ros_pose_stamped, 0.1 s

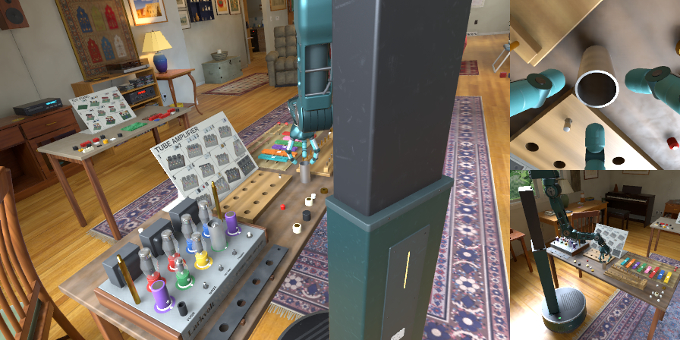R 430 -201 101, 0 0 -100, -75 66 0, 57, tips 0 -37 152, 32 19 152, -32 18 152. Base. Camera -458 447 627, 80 -39 -45, -49 -86 -12
pose: {position: {x: 0.4295, y: -0.2007, z: 0.1007}, orientation: {x: 0.411, y: -0.912, z: 0.002, w: 0.000}}
gripper: {position: 0.0574}
thumb: {thumb_x: 0.0000, thumb_y: -0.0372, thumb_z: 0.1522}
index: {index_x: 0.0322, index_y: 0.0186, index_z: 0.1524}
middle: {middle_x: -0.0317, middle_y: 0.0183, middle_z: 0.1520}
base: {forward: 0.0000, left: 0.0000, turn_left: 0.000}

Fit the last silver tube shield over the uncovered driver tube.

pose: {position: {x: 0.4295, y: -0.2008, z: 0.0996}, orientation: {x: 0.411, y: -0.912, z: 0.002, w: 0.000}}
gripper: {position: 0.0551}
thumb: {thumb_x: 0.0000, thumb_y: -0.0352, thumb_z: 0.1522}
index: {index_x: 0.0302, index_y: 0.0176, index_z: 0.1524}
middle: {middle_x: -0.0298, middle_y: 0.0173, middle_z: 0.1520}
